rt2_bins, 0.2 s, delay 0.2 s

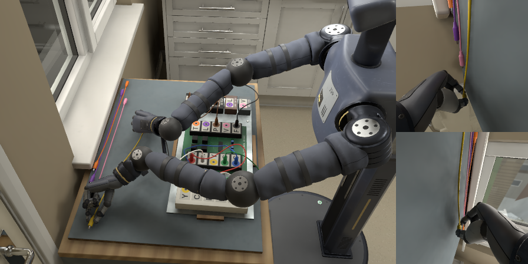R 701 -70 33, 5 -83 -56, 100 6 0, 0, tips 15 37 125, 16 59 127, 6 45 64, -10 42 58, -21 41 53. L 787 333 33, 15 83 -53, -98 18 0, 0, tips 14 -36 125, 16 -58 126, 6 -44 65, -10 -43 57, -22 -41 52. Base. Camera 445 889 977, 5 -70 -71, -100 -8 1

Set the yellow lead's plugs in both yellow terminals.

0 126 132 145 141 127 127 255 128 129 128 128 128 128 128 128 127 128 128 127 128 129 127 126 124 145 115 129 128 254 128 127 128 128 128 128 128 128 128 128 128 127 128 128 128 128 128 128
